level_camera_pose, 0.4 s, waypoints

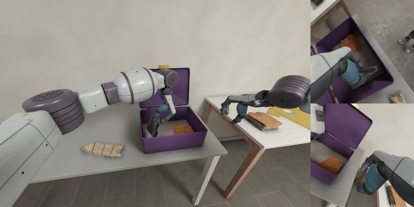R 388 352 474, -2 99 14, -14 -14 98, 50, tips 21 23 153, 30 93 154, 6 93 154. L 14 411 517, -62 78 -9, -77 -63 -11, 0, tips 21 -48 152, 30 -67 154, 5 -66 153. Base. Head -8 30. Camera 1381, 0 50 87, 100 0 0
R597588368498599514486486598050t500500500i500500500m500500500 L504603379438578491423437489000t500500500i500500500m500500500 B500500500 E500500

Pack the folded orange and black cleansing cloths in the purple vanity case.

L502620380432573491428431490000t504479492i499516493m501505497 E499500
